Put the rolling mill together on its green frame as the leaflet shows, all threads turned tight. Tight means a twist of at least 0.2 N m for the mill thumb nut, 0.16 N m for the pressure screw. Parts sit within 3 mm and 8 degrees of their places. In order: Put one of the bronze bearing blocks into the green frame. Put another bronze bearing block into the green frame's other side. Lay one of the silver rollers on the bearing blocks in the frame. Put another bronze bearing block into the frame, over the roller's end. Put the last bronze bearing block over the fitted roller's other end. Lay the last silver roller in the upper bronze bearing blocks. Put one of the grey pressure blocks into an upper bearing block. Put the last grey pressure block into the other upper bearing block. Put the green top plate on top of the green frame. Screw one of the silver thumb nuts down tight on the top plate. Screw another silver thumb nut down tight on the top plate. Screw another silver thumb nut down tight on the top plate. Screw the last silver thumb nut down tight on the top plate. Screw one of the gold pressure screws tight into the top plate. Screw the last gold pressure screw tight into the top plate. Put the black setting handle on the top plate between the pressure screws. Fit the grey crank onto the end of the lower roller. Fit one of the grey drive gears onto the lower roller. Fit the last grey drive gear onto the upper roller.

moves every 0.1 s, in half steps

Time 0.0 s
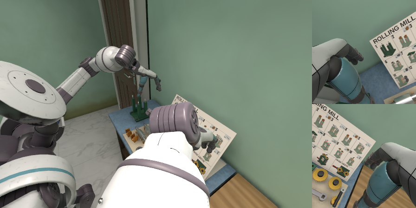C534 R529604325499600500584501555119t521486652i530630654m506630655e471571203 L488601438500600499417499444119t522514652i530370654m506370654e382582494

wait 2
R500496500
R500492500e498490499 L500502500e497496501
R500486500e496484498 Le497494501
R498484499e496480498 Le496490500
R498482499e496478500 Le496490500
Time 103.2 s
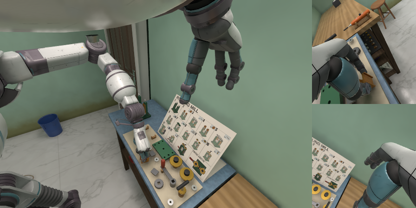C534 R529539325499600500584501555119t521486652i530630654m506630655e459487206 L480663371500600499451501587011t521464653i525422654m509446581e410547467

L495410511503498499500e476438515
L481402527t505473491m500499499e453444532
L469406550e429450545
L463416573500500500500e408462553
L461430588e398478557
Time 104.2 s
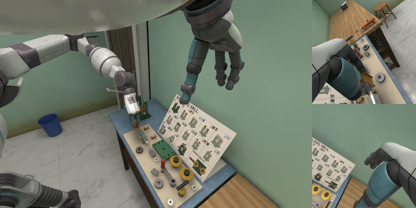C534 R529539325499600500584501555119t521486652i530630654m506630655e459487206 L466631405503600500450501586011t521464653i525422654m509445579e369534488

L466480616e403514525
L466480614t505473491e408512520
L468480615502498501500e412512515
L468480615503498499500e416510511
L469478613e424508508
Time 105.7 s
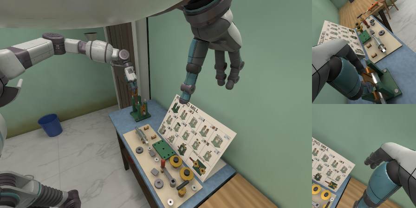C534 R529539325500600499584501555119t521486652i530630654m506630655e459487206 L456624486507600501447502585011t525464653i523421655m509445579e336543494

L503538508e511514500
L496530498e504508500
hold
hold
hold
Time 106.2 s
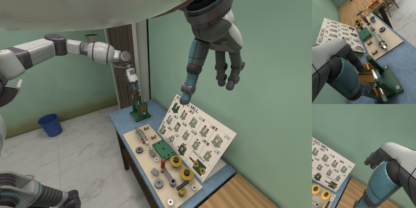C534 R529539325499600500584501555119t521486652i530630654m506630655e459487206 L457627488507600503447502585010t520463652i523420655m509445579e337544494

hold
L492514499
hold
hold
L492514499503500497500t507475492
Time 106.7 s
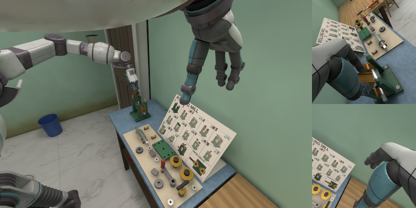C534 R529539325499600500584501555119t521486652i530630654m506630655e459487206 L457627488507600503447502585010t520463652i523420655m509445579e337544494

L488516497507500490500
L485516495511500481500
L481518494514500473500
L479520493518502469500
L479522493519502467500
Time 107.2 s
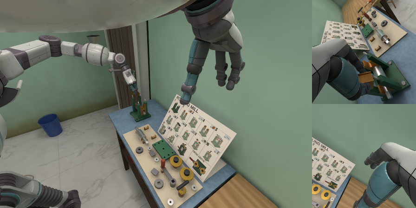C534 R529539325499600500584501555119t521486652i530630654m506630655e459487206 L456628487524596513447502585010t520463652i523420655m509445579e326546493

L481522494517502466500e431516493
L479524493517500466500t504474492i505528490
L482522492517500466500
L482522492517500466500
L484520493516502470500
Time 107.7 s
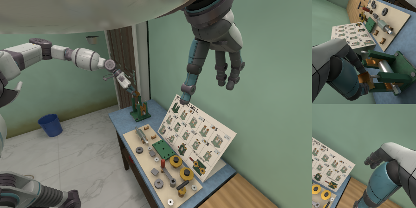C534 R529539325499600500584501555119t521486652i530630654m506630655e459487206 L455630487550582527447504585010t516462652i523420655m509445579e310551491

L485520495513502475500
L486518496509500484500
L499500502499500502500t511476492
hold
L501498503
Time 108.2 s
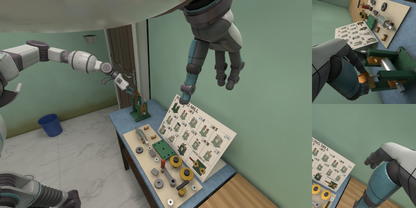C534 R529539325499600500584501555119t521486652i530630654m506630655e459487206 L455630487557576531448504585010t518463652i524420655m509445579e306553490

hold
hold
hold
hold
L497506497
L497510497501500498500
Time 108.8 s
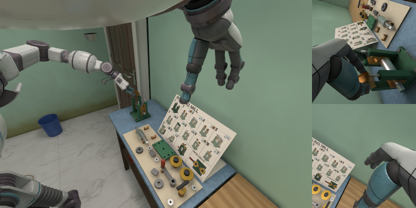C534 R529539325499600500584501555119t521486652i530630654m506630655e459487206 L455630487557576531448504585010t520463652i524420655m509445579e306553490

L495514496
L500498500
L500498500
hold
L499500497
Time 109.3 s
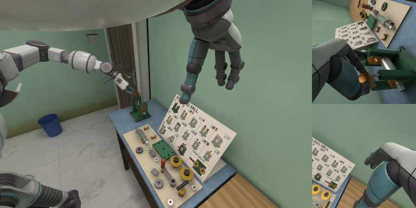C534 R529539325499600500584501555119t521486652i530630654m506630655e459487206 L455630488558575531448504585010t520463652i524420655m509445579e306553490

R498498499
hold
hold
L499502497
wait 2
L501502498
hold
L502502496
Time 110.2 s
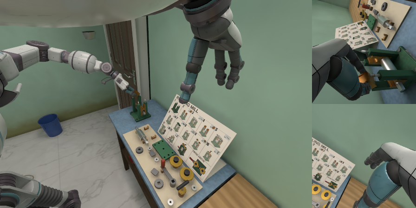C534 R529539325500600500584501555119t521486652i530630654m506630655e458487206 L455630487558575532448504585011t520463652i524421655m509445579e306553490

L500502496t504474492i504527490
hold
L497502497
L496500498
hold
